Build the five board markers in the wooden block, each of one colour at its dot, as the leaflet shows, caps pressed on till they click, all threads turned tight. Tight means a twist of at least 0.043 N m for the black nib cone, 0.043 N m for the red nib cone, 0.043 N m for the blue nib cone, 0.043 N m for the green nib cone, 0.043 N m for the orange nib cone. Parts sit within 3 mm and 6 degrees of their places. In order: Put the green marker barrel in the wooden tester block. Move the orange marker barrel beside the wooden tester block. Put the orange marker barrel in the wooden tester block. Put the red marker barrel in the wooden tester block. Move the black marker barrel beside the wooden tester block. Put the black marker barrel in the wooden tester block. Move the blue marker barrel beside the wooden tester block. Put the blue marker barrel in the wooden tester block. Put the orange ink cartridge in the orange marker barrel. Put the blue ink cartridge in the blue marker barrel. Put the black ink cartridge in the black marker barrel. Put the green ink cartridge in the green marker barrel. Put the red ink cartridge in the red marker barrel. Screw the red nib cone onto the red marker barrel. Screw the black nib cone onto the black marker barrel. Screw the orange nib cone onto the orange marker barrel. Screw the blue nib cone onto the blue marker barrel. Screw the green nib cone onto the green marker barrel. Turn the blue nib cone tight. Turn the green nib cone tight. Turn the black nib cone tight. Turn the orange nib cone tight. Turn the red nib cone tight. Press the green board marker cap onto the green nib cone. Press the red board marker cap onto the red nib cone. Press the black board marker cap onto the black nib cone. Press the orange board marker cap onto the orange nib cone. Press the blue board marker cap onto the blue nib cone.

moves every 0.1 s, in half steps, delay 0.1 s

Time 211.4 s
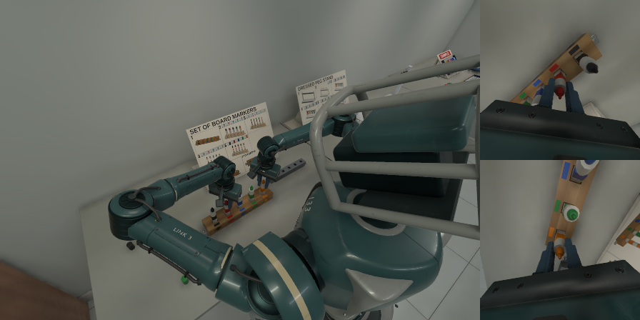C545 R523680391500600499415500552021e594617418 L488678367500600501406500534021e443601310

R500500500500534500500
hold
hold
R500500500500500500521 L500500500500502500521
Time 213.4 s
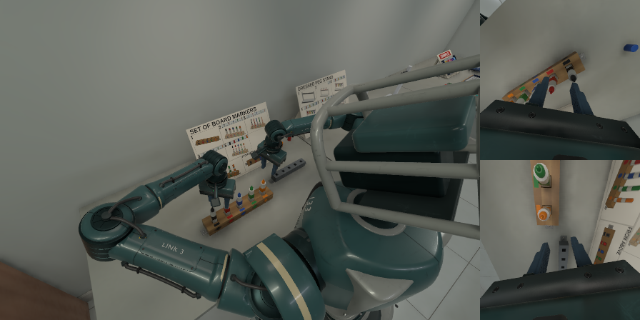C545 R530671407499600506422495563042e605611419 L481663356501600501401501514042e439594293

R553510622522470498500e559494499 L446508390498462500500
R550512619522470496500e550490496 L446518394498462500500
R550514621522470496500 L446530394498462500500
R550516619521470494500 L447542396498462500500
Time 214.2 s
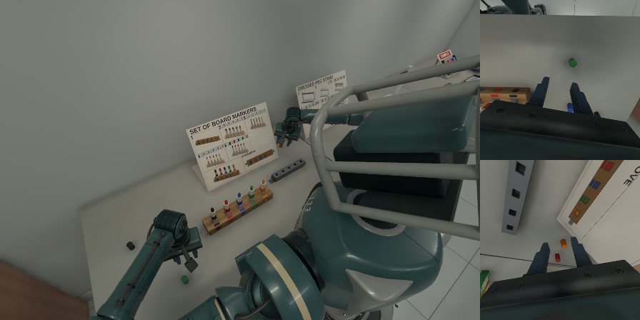C545 R552676459496594534403489521042e625612418 L458675313500600501409501458042e447612238

R550528617522472489500e506508499 L487568474500478500500
R548532617520474488500 L496544489500486502500
R541536604518478490500 L500518498
R538544590515484493500
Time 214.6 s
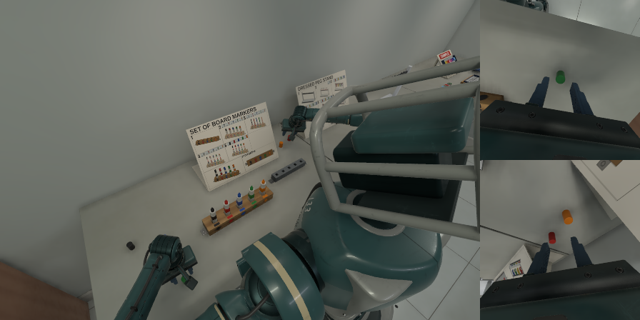C545 R563682483495588547400495499042e627614417 L455689307500600501417501444042e450614234

R523540557507492496500 L500500502
R509532527
R497518505
hold
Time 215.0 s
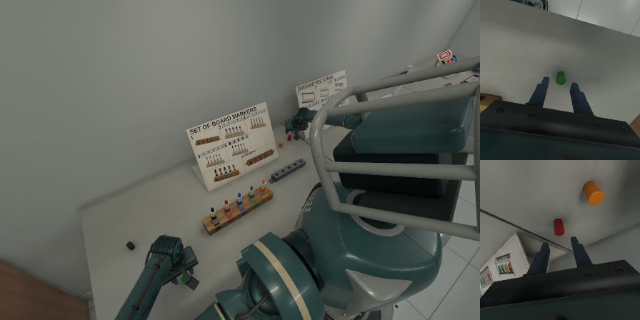C545 R569690497495585552400499491042e623619418 L455690307500600501418500443042e450614234

hold
hold
hold
L498510498
L498522498
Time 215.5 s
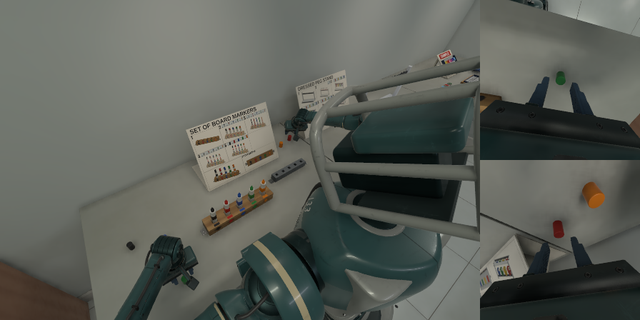C545 R569691496495585552400499491042e623619418 L455690307500600501418500443042e450614234

L500534498500498500500
L500538500498498498472
L500532500
L500522500500500500500
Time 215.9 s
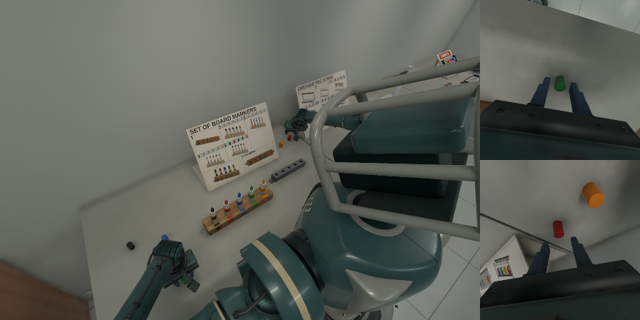C545 R569691496495585552400499491042e623619418 L454697307500600500418500443034e448614237

hold
hold
L500502500
L500502500500500500493
L500502500500500500504
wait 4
L500486502
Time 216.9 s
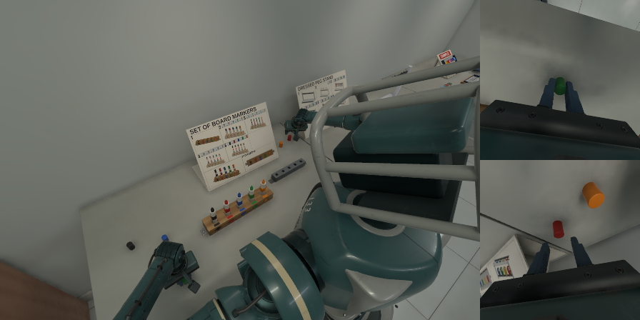C545 R569691496495585552400499491042e623619418 L454699307500600500418500443020e447614238

L505466507
L520444529
L537428554
L551428573
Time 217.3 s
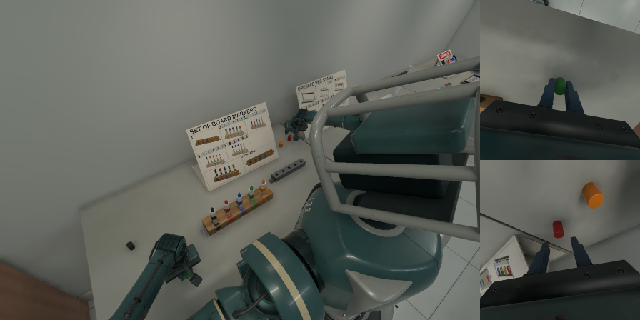C545 R569691496495585552400499491042e623619418 L457690311500600501418500442020e447613238

L559438584
L565446589
L567452593
L568458595e480460638
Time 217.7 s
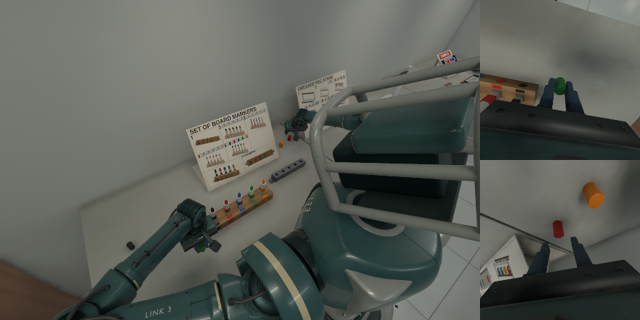C545 R569691496495585552400499492042e623619418 L471677328500600500418500443020e439608258

L568462595
L568464597
L568466597
L568468597
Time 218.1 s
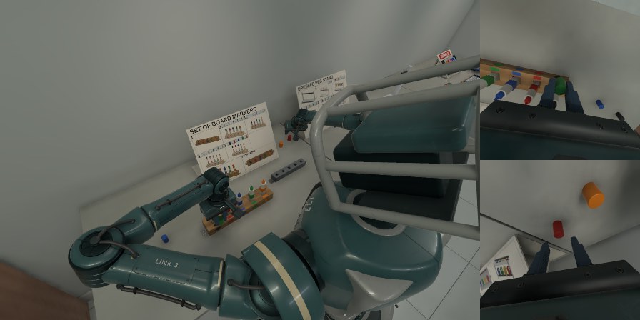C545 R569691496495585552400499491042e623619418 L486669348500600500418500443020e437601288

L570472598e539478617
L570476598e551480612
L568478599e557486605
L566486595e559494592
